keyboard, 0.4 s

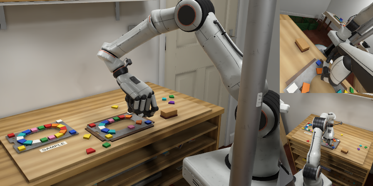R 1 495 1102, 1 100 1, 84 0 -55, 7, tips 25 47 154, 25 87 155, 9 64 89, -15 60 79, -31 60 72. Base. Camera 550, 0 33 94, 100 1 0

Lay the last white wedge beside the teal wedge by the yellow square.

> a70 f4 s46 e26 j1 x7
